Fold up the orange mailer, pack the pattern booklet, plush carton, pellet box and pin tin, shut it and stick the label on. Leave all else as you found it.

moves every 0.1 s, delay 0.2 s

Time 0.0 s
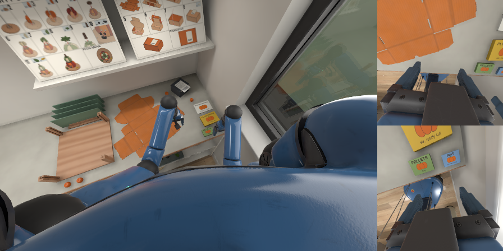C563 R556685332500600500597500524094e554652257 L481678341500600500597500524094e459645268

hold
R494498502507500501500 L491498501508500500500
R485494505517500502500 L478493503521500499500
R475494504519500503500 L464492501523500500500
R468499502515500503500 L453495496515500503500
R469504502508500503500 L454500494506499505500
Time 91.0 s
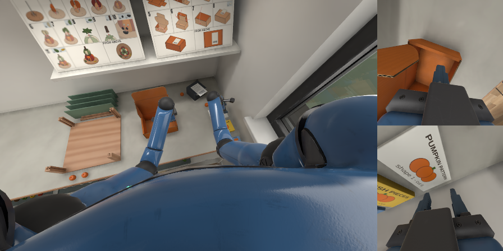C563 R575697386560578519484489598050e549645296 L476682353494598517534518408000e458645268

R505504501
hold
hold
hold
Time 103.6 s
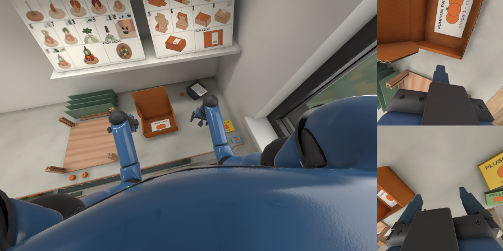C563 R528687351482598502592518465094e552651274 L418681337493596525529526408000e445651250

R552513499490533500500 L493499499
R552514500491533500500 L494500499
R549516500491532499500 L495500499
R538518500492529498500 L495499499499500500500
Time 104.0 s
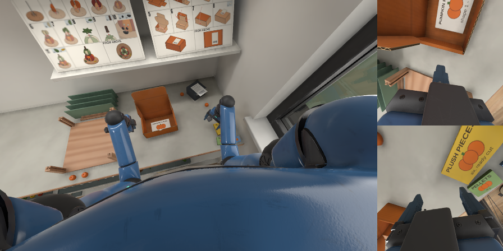C563 R551693351480598497561510422094e555651275 L415681336493596525529526408000e444650250

R525518500493524498500 L495499499
R512511500496514498500
hold
R500499500
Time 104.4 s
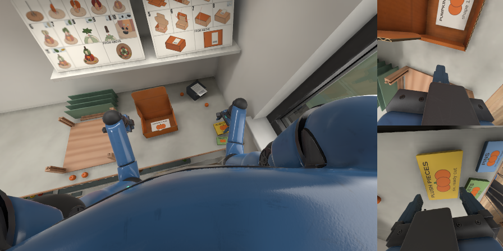C563 R562700351480598493530500405094e557650277 L413680336493597525529526408000e443650251

R500499500
R500500500500500500500
hold
R499501500497499499500
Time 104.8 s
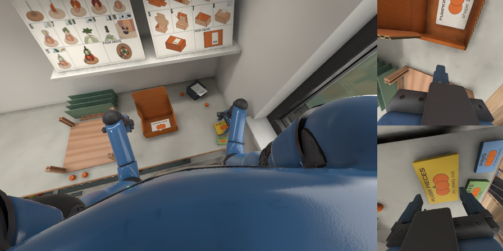C563 R563700351480598494530500405094e557650277 L413681336493597525529526408000e443650251

R497504499492498498500
R496506498491498497500
R498508499
R500507498
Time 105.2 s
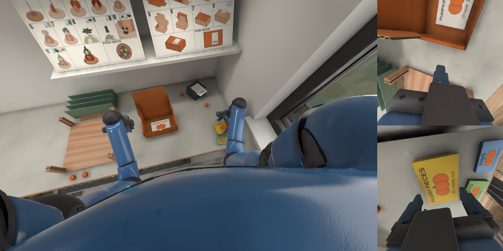C563 R562702351483597484532490406094e557650281 L413681336493597525529526408000e443650251

R502503494
R502503494503501501500
R500509498508502503500
R499510501509502503496
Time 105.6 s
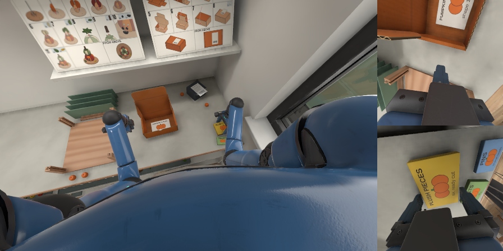C563 R562704349484597484532490406094e557650279 L413681336493597524529526408000e443650251

R499505501
R499501501
R499501501500500500496
hold
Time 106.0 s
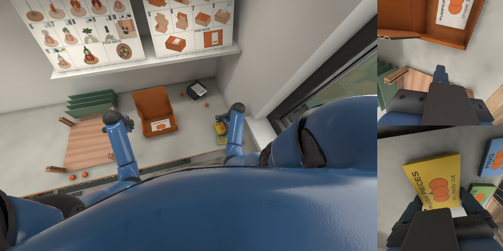C563 R562707350480598494530500405090e557651275 L413680336493597525529526408000e443650251

R500500500
R500500500500500500506
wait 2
R500493500
R498486500
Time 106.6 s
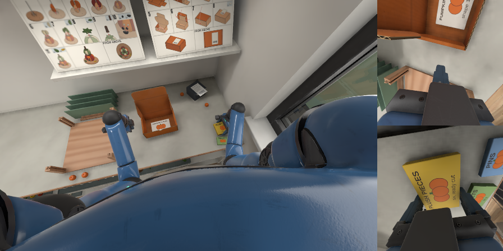C563 R562707350480598493530500405089e557651275 L413681336493597525529526408000e443650251

R485480499500500502500
R470476498500500503500
R457477497499500503500
R447480496499500503500
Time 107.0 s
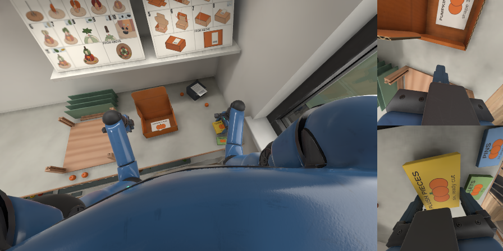C563 R552697349478597494530501404089e556651274 L413680336493597524529526408000e443650251

R443484494
R443486492500500502500
R443487491
R442488491499500502500
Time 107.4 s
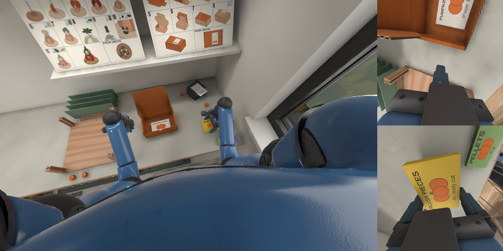C563 R531691346476597493530501404089e553651273 L413681336493597524529526408000e443650251

R442488492
R442489493500500502500
R441490495
R441491497
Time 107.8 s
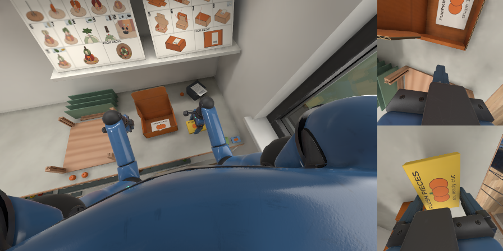C563 R502685342474596493530501405089e548651275 L413681336493597524529526408000e443650251

R441491501500500500500
R442492504
R442493509500501499500
R443495514
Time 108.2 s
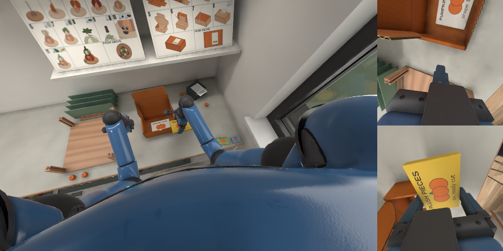C563 R476682342475597492530500404089e538648284 L413681336493597524529526408000e443650251

R446497519501500499500
R452499522501500498500
R464503522501500497500
R477507518501500498500
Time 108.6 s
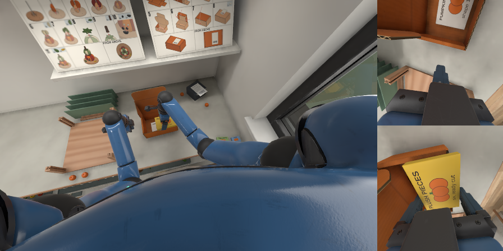C563 R454681350479597492529499404089e522639296 L414681336493597524529526408000e444650251

R490505511501500499500
R498501504
hold
hold
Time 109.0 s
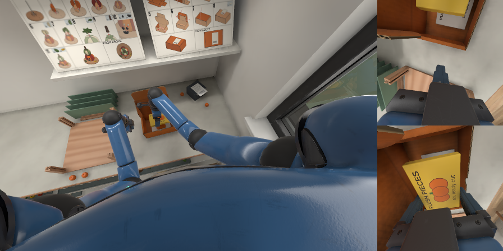C563 R449683354480598493529499404089e516634300 L414681336493597524529526408000e444650251

R501515501
R501532501
R500541501
R500542500
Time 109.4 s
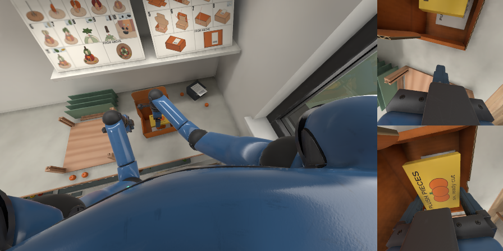C563 R449693354480598493529499404089e516634300 L413681336493597525529526408000e443650251

R501529500
R500514500501500500510
R500505500
hold
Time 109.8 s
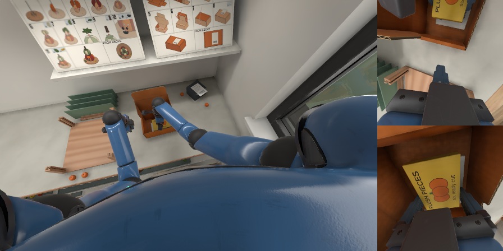C563 R449704354480598493529499404089e516633301 L413681336493597524529526408000e443650251

hold
hold
hold
hold
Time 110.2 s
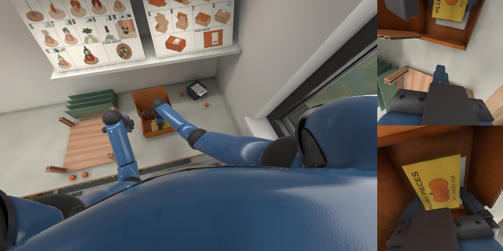C563 R449704354481598494529500404094e516633301 L413681336493597524529526408000e443650251

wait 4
R500499499
hold
hold
hold
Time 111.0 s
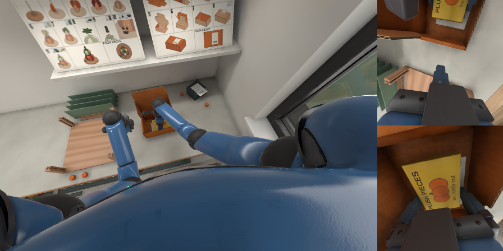C563 R449704354480598494529500404094e516633301 L413681336493597524529526408000e443650251

R500489500
R500476500
R500462500
R503454499500501500483
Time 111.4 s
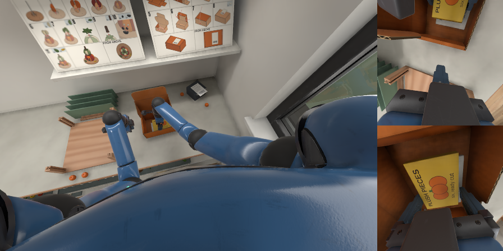C563 R449699354480598494529500404094e516634300 L413681336493597524529526408000e443650251

R514461493
R528474486500502500500
R542486481501503500500
R552495478501503499500
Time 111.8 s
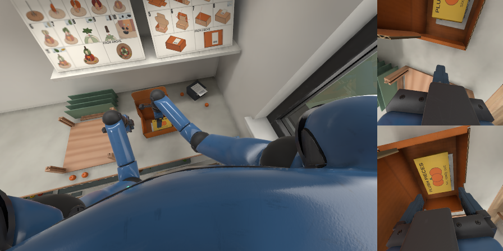C563 R456682351480598495527501404077e521638296 L414681336493597524529526408000e444650251

R557501478500503498500
R558505480500503497500
R558509482500503496500
R559511484500503495500
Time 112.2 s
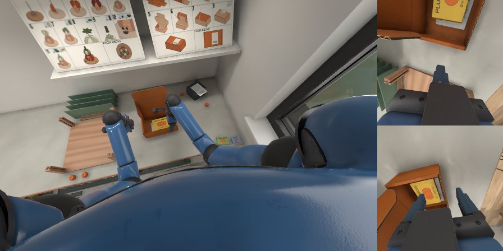C563 R483682341482598498522502403077e537648283 L413680336493597525529526408000e443650251

R559512486500502494500
R560513486500502494500
R560513487500503494500
R560513488500503493500
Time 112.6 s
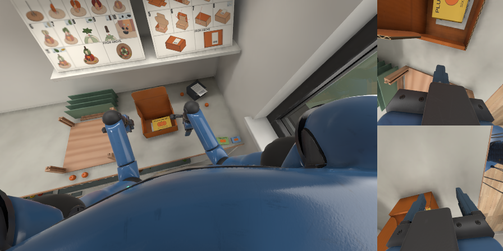C563 R509687335489599499519501402077e549651270 L413681336493597525529526408000e443650251

R561513489500503493500
R561512489500503492500
R561512489501503491500
R561512489501503491500
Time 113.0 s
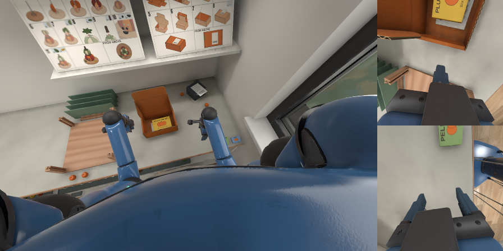C563 R535692331499600499514500401077e555652257 L413681336493597525529526408000e443650251

R559512489501503490500
R555513490501503489500
R544514492501503489500
R531514494501503490500
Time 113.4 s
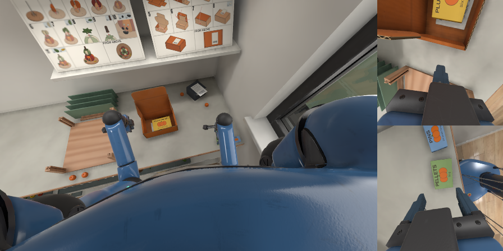C563 R560697327513599501509500400077e554651248 L413680336493597525529526408000e443650251

R517509497500502493500
hold
hold
hold
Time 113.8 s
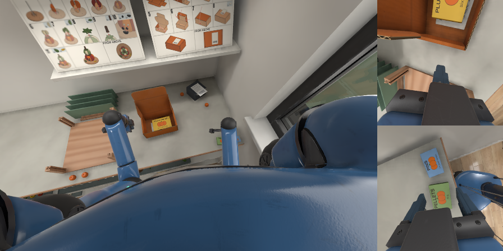C563 R566700326520598501507499400077e554651246 L413681336493597525529526408000e443650251

R501509500501501500500
R501516501501502500500
R501515500500502500500
R500510500
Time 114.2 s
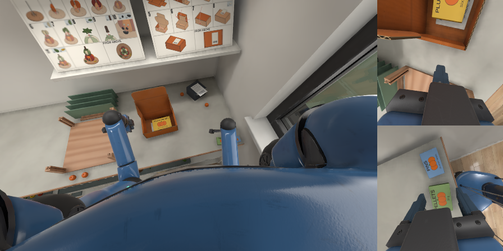C563 R566704326521598501505500400077e554651246 L413681336493597525529526408000e443650251

hold
R500501500
R500500500500500500474
hold
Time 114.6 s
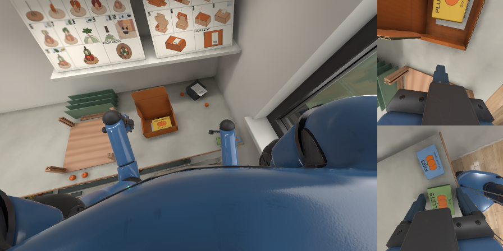C563 R566707326521598501505500400077e554651246 L413681336493597525529526408000e443650251

hold
hold
hold
hold
hold
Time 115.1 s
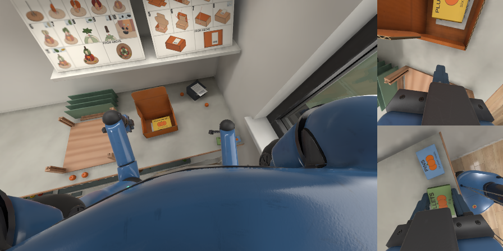C563 R566707326521598501505500400055e554651246 L413681336493597525529526408000e443650251

R500500500500500500496
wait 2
R500493500
R497485500500500501500
R483480503500498506500
R467478507500496511500
R452480510501496512500
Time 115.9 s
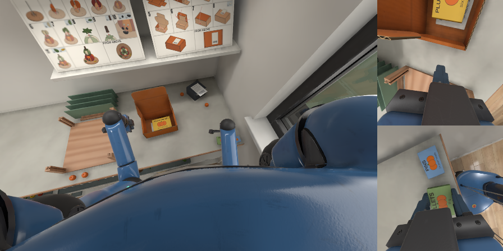C563 R563701327517599501506500400055e554651246 L413681336493597525529526408000e443650251

R443483511501496511500
R439486511501495509500
R438487510501495507500
R438488510500496506500
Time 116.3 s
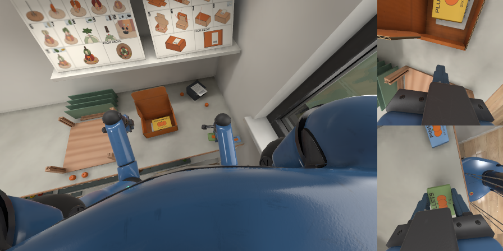C563 R539694331502600503512503401055e556652253 L413681336493597524529526408000e443650251

R439488511500496504500
R439488513501496503500
R440488514501496501500
R441488516501497499500
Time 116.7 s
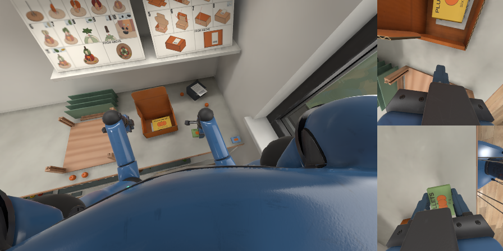C563 R516689335497600504518505402055e551652266 L413680336493597524529526408000e443650251

R442489518501497498500
R443489521501496496500
R445490525500496494500
R449492528500497492500
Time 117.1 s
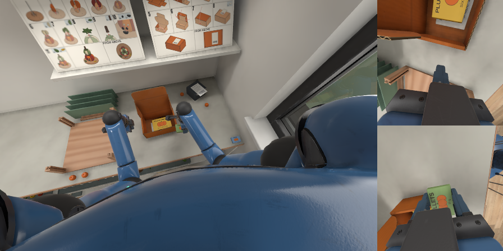C563 R490684342499600505523505403055e536648282 L413680336493597524529526408000e443650251

R455495529501498491500
R467501526501498490500
R479506521501498490500
R490504511500499494500
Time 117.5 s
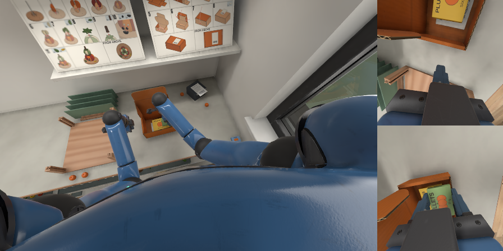C563 R468682355515599505528501404055e516636297 L414681336493597524529526408000e444650251

hold
R501500500
hold
hold
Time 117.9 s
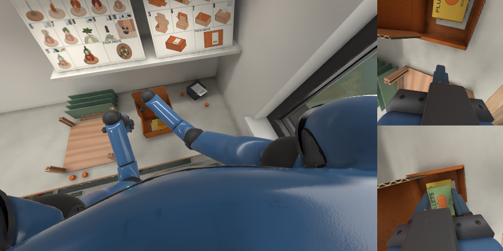C563 R465683358520598506529499404055e512632300 L414681336493597524529526408000e444650251

hold
R505512502
R510524503
R509531502
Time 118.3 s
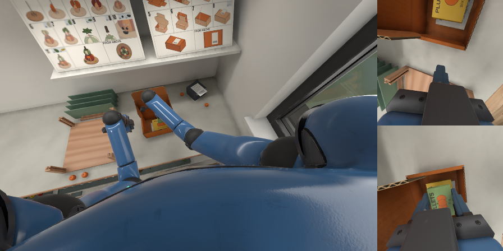C563 R465684358520598506529500404055e512632300 L413681336493597524529526408000e443650251

R503531500
R500523499
R499512500501500500515
R500505500
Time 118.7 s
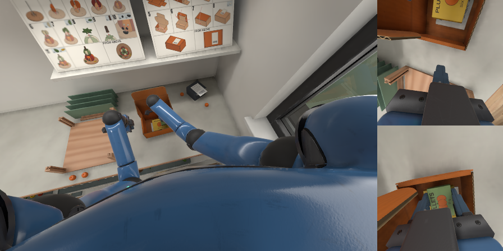C563 R468697359520598505529499404055e513632300 L413680336493597524529526408000e443650251

hold
hold
R500500500
hold
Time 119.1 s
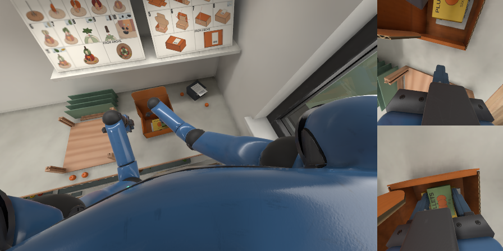C563 R468700359520598506529500404070e513632300 L413681336493597525529526408000e443650251

hold
hold
R500489500
R500478500
R500471500
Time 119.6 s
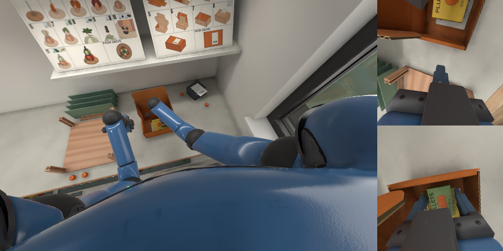C563 R468698359520598506529500404070e513633300 L413681336493597524529526408000e443650251

R501469497500500501495
R507473487502499505500
R515481475504499509500
R527489466504500509500
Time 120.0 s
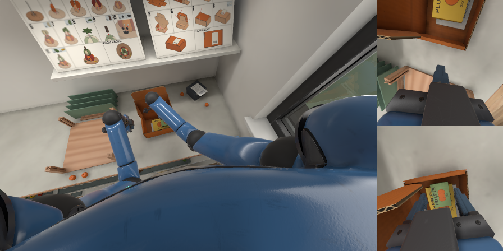C563 R470684355514599509530504405065e517636297 L414681336493597524529525408000e444650251

R538496463503500506500
R546502467503500502500
R551505473
R554508479502501498500
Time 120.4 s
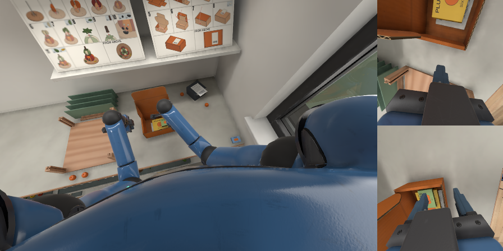C563 R487683341506599514529512405065e534648280 L413680336493597525529526408000e443650251

R556509483502501496500
R558510487502501494500
R558510490501502493500
R559510492501502492500
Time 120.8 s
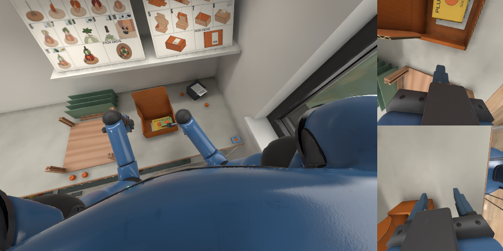C563 R509686335511598517529513405065e550652265 L413681336493597525529526408000e443650251

R560510494501501490500
R560510496502501489500
R560509496502502489500
R560508496501502488500
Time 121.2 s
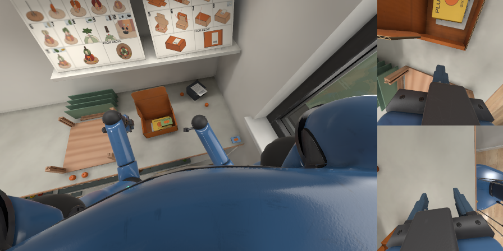C563 R538691332526595519528511405065e558651253 L413681336493597525529526408000e443650251

R560508497501502487500
R561509497501502485500
R561509497501503484500
R559508497501503482500
